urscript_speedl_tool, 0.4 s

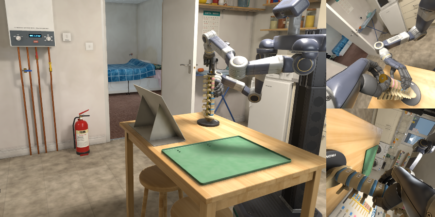R 323 340 1720, -70 38 -61, 66 0 -75, 41, tips 16 18 124, 20 74 126, 4 75 126, -12 74 122, -27 72 109. L 310 185 1713, 1 100 1, -23 1 -97, 15, tips 30 -33 122, 23 -70 125, 4 -57 123, -10 -43 56, -22 -42 51. Base. Camera 1275, 0 25 97, 100 -1 0

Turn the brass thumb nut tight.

speedl(in_tool([0.000, 0.000, 0.000, 0.00, 0.00, 0.00]), a=5) # right
rq_move(186) # right
set_thumb([0.000, 0.000, 0.000]) # right
set_index([0.000, 0.000, 0.000]) # right
set_middle([0.000, 0.000, 0.000]) # right
set_ring([0.000, 0.000, 0.000]) # right
set_little([0.000, 0.000, 0.000]) # right
speedl(in_tool([0.000, 0.000, 0.000, 0.00, 0.00, 0.00]), a=5) # left
rq_move(146) # left
set_thumb([-0.024, 0.033, 0.004]) # left
set_index([0.001, -0.020, 0.001]) # left
set_middle([0.003, -0.040, 0.005]) # left
set_ring([0.000, 0.007, 0.012]) # left
set_little([-0.001, 0.003, 0.008]) # left
set_base([0.000, 0.000, 0.000])
